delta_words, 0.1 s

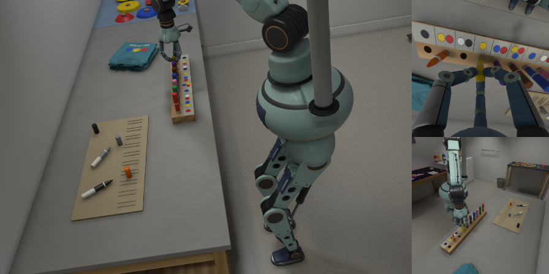R -250 818 1528, -1 100 -1, -25 -1 -97, 13, tips 0 -15 145, 12 7 146, -13 8 146. Base. Camera 1720, -9 64 76, 99 13 0

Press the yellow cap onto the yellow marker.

R up 1 tipaway 0 open 3t500497500i502501500m497501500 B500500500
